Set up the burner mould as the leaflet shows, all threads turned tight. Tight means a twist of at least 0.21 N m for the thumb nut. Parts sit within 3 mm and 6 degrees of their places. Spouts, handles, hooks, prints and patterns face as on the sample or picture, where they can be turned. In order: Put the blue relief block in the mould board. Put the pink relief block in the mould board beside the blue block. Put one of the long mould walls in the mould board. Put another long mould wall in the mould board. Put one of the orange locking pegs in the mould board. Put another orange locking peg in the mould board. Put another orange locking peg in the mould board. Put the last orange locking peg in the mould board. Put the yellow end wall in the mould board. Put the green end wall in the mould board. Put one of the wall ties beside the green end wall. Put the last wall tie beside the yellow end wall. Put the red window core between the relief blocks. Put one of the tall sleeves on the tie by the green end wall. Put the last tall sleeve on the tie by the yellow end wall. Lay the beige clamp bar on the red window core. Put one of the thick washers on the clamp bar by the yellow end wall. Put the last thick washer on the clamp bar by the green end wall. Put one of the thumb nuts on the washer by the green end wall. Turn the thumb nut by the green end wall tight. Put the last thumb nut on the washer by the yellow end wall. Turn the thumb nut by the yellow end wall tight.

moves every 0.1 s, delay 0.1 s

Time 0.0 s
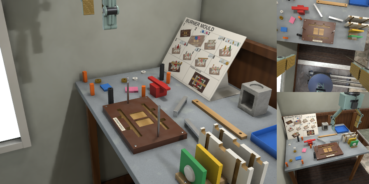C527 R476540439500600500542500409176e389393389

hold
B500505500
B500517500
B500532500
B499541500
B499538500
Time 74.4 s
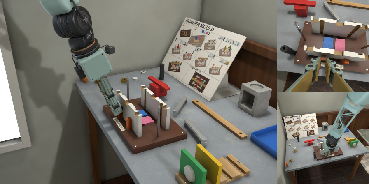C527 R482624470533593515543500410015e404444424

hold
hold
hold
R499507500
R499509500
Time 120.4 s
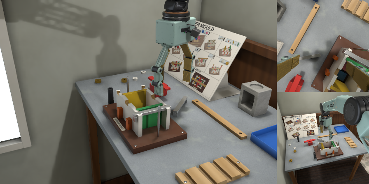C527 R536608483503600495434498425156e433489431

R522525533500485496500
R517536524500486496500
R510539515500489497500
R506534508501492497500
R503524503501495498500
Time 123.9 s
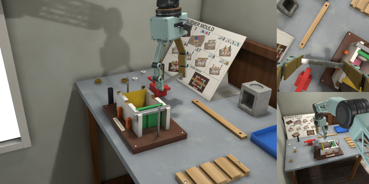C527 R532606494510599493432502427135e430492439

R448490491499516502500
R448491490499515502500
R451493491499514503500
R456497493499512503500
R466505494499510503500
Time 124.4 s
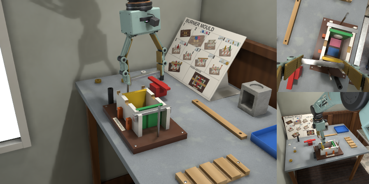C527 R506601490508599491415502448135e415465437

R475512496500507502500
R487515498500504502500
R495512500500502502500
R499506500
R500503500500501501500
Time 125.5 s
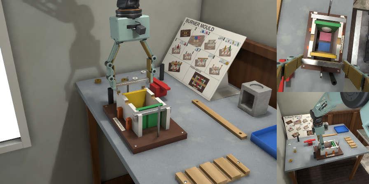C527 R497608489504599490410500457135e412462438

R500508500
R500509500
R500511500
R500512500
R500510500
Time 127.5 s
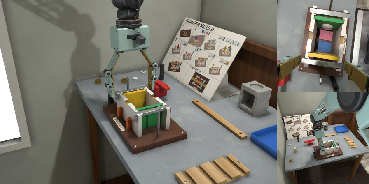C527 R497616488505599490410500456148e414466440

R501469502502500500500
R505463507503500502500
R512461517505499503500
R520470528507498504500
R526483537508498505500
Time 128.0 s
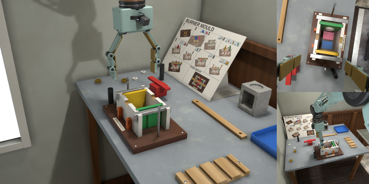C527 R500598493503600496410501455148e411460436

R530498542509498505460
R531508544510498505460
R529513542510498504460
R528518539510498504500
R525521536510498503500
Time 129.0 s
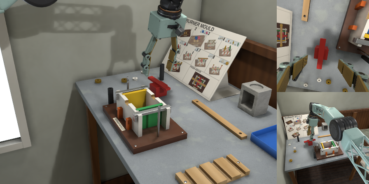C527 R524610527488597519414499449101e435516446

R503515503503500500460
R501506501502500500465
hold
hold
hold
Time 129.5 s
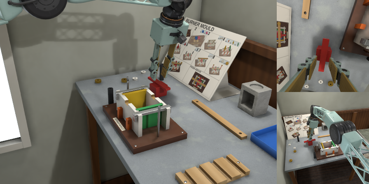C527 R525615528487597522414500449044e437523446

hold
R500501500
R500502500
R500507500500501500500
R500512500
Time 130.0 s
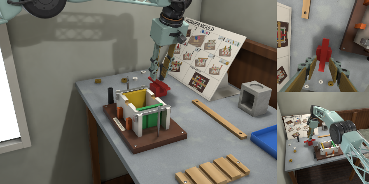C527 R525615528487597522414500449044e437523446

R500514501
R500511501
R500507500
R500504500
hold
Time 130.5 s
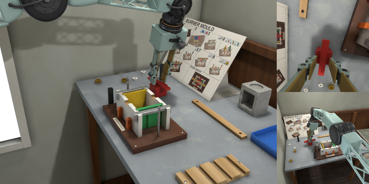C527 R525620528487597522414500450044e437525446

R500501500
R500500500500500500467
hold
hold
hold
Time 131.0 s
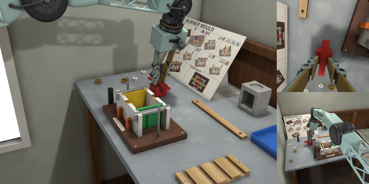C527 R525621528487597522414500450026e437525446

hold
hold
R500499500
R500492499500499500500
R500482498500498500500
R498466492500493500500
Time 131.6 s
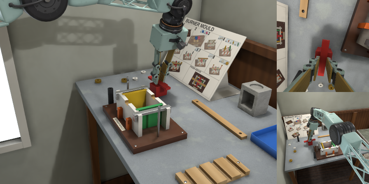C527 R525619528487597522414500449023e437525446

R495455484500487500500
R491451475500483500500
R489454469500481501500
R488460466499480501500
R489464465499480501500
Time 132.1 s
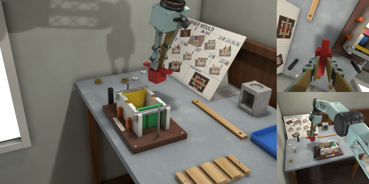C527 R522597517483597519430502429023e436508441

R488467465498480501500
R488469466498480501500
R488470467498480501500
R489471467499480501500
R489471467499480501500
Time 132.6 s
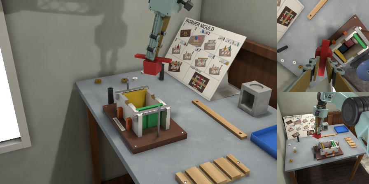C527 R516581500478597511459501409023e432489433

R489473466499480501500
R488477463498480501500
R488484461498480501500
R488501462499480501500
R489519466499480501500
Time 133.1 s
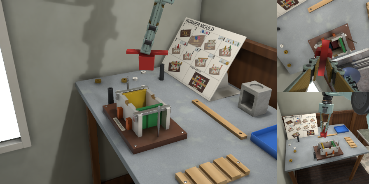C527 R510570481475597503494501400023e427473425

R492536474498480501500
R494545482498480500500
R497549490499481500500
R498550494499482500500
R499544497499486499500
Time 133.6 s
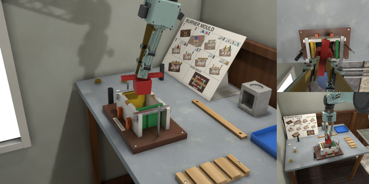C527 R506591471475596493529501404023e427472424

R499535498500490499500
R500523499500493499500
R500514500500496499500
R500506500500498499500
hold
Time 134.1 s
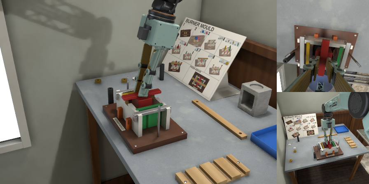C527 R506605470476597489542500409023e430478427

hold
hold
R500502501
R500504501500499501500
R500506500
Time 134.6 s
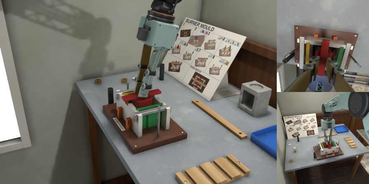C527 R506606470477597489543500410023e429478427

R500506500
R500506500
R500506500
R500506500
R500505500
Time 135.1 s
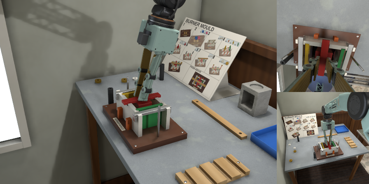C527 R506609470476596489544500410023e431480428

R500503500
R500502500
hold
hold
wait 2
R500502500499500500513
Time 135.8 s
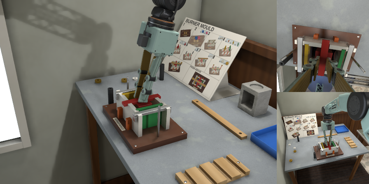C527 R506610470476597489544500410023e431481428

hold
hold
hold
hold
hold
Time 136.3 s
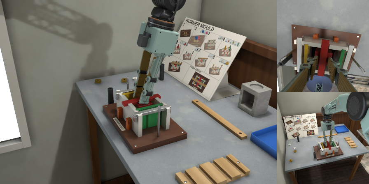C527 R506611470476596488544500410036e431481429

R500495500
R500487500
R489481501501501499500
R471482503502503497500
R454486508502505495506
R447491514502506494500
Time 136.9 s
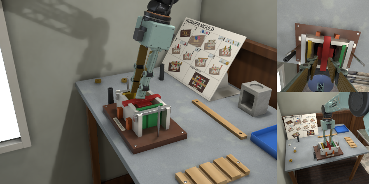C527 R501605470478597490542500409037e426472427

R449496523503508493500
R455498533504509492500
R465501542503510492500
R479506547503509492500
R491511545502507494500
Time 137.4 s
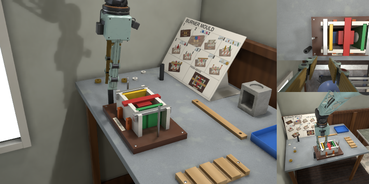C527 R477603484492600497528500404043e405450432

R498513536502505496500
R502514524502503497500
R502513512502502498500
R501508505
R501504501
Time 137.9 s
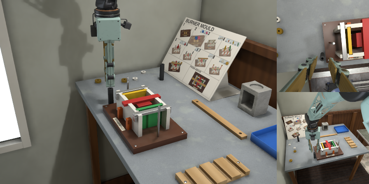C527 R475609501500600499520499402043e402454441

hold
hold
hold
R500505500
R500512499500501500500
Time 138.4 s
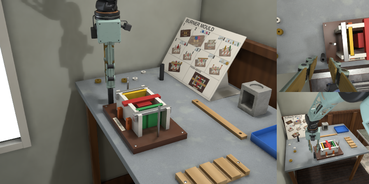C527 R475610501500600500519500402043e402454441

R500518499
R500518500
R500516500
R500513500
R500508500
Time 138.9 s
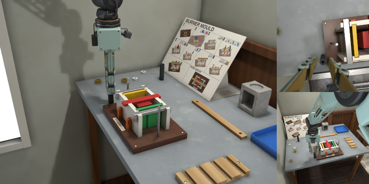C527 R475618501499600500519500402043e405459443

R500505500
hold
hold
R500500500500500500467
hold
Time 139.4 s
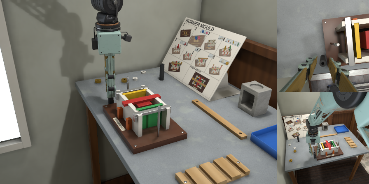C527 R475621501500600500519500402042e405460444

hold
hold
hold
hold
R500499500
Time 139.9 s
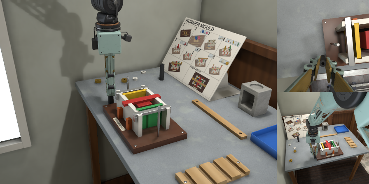C527 R475621501500600500519500402020e405460444

R500492500
R500482500
R500471500500501500500
R500463500500503500500
R501454498500507500500
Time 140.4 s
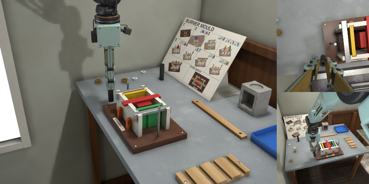C527 R475612501500600500517500402019e403456442

R504448495500510500500
R513452483499512501500
R523462472499514501500
R530473462500515501500
R532479458500515501500
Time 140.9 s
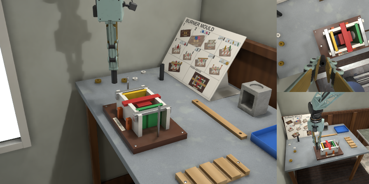C527 R481589493500600500497500400019e399445433

R534484456500515500500
R534487456499516500500
R534489455499516499500
R535491456499515499500
R534493455499514499500
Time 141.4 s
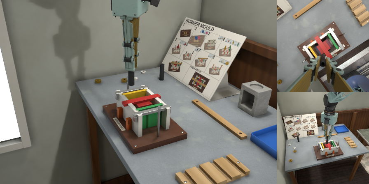C527 R499581469500600501469501405019e406443418

R534494455499514500500
R533496457499513499500
R531500460499511499500
R525505468498509499500
R519508476499506499500
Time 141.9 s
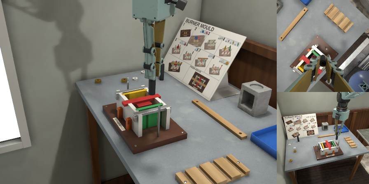C527 R515579447499600501448501415019e415446406

R511509485499504499500
R505509493499502499500
R501506499
hold
hold
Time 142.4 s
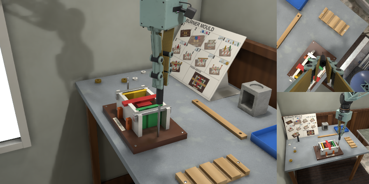C527 R519583442500600500444500417019e419449403

hold
R500503500
R501505500
R501507500
R500507500
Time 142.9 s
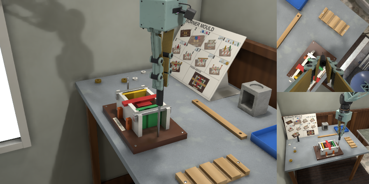C527 R520584442500600500444500417019e419449404

R499507500
R500508500
R500513501
R500520501
R500525500
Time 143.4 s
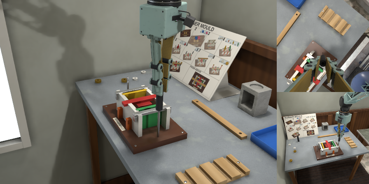C527 R520590442500600500444500417019e421451404

R500527500
R500527500
R500526500
R500523500
R500521500
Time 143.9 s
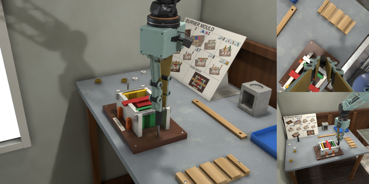C527 R520604442500600500444500417019e425457406

R500517500
R500516500
R500514500
R500512500
R500509500
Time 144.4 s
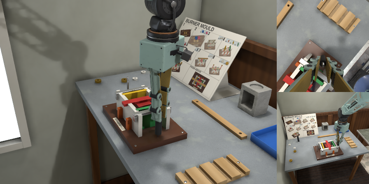C527 R520613442500600500444500417019e428462407

R500507500
R500505500
hold
R500501500
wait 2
R500501500500500500510
hold
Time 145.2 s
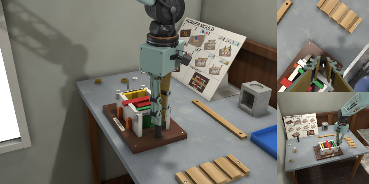C527 R520615442500600500444500417019e429463407

hold
hold
hold
hold
R500495500
R500487500
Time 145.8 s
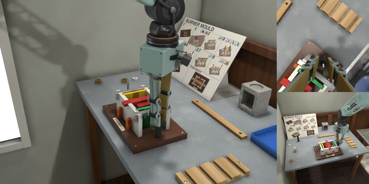C527 R520615442500600500444500417030e429463407

R500477500
R500471500500499500500
R500465504500497499513
R501460512499493498500
R502462526498489498500
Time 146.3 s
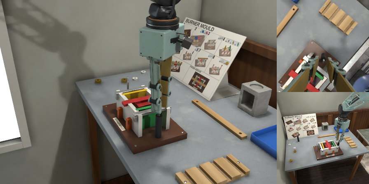C527 R520601443502600500446501416030e425457406

R503476542497487497500
R504490553497486496500
R504496557498485495500
R505499557498484495500
R505502557499484495500
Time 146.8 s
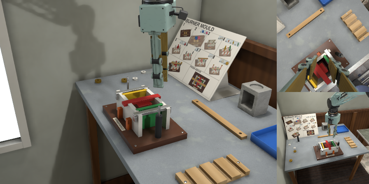C527 R522591466508600497469500405043e420457418

R505504558500483494500
R505505556500482493500
R505505557501482493500
R505507557502482493500
R505507557502482493500
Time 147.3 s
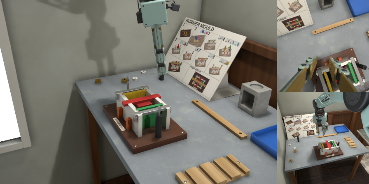C527 R524593496517598499499499400043e418467434

R504507557502482493500
R505508557503482493500
R505508557504482493500
R505509557504482493500
R505510557504483494500
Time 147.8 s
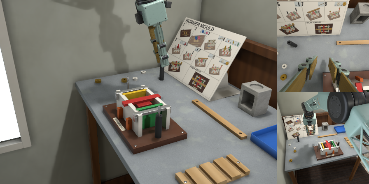C527 R527597525526596508531499405043e416478448

R505511557504484494500
R505511557504484494500
R505512555505485495500
R506514552505487496500
R506516545505489496500
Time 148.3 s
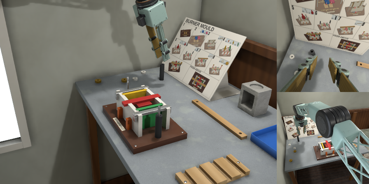C527 R529602554529594519556499417043e417497460

R504516536504492496500
R504514525504494497500
R503512515503496498500
R502508506
hold
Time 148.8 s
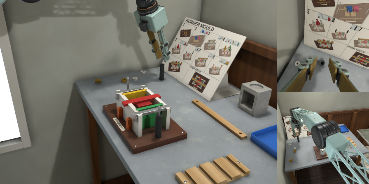C527 R530609568530592525565500424043e419517467

hold
R501500500
hold
hold
R500505500
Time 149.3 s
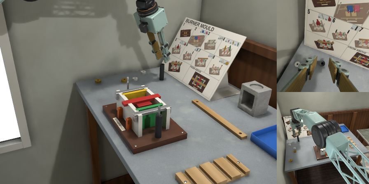C527 R530609569531591527565500424043e419516467

R499511500
R499516500
R500516500
R500514500
R500512500
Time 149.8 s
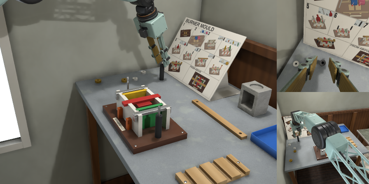C527 R530616569530592526565500424043e419518467

R500506500
R500503500
R500502500
R500501500500499500467
hold
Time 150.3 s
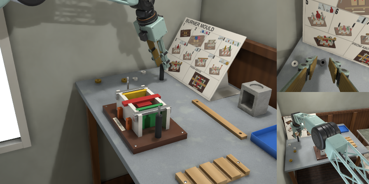C527 R530618569531591527565500424043e419519467

hold
R500500500
hold
hold
R500499499
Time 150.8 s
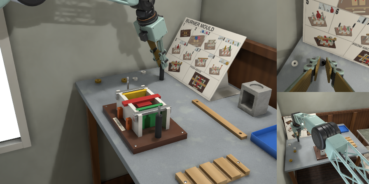C527 R530618569530591527566500425020e419519467

R499491497
R497482494500498500500
R492476485500494500500
R486477475500491501500
R483476467500488501500
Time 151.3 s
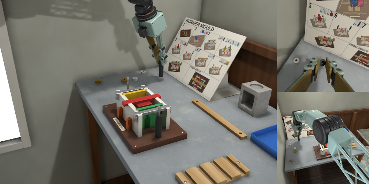C527 R528612565530591529570500429020e418509464

R480473460499485502500
R478475456499482503500
R477474455499480503500
R478475457498479503500
R478477458498479503500
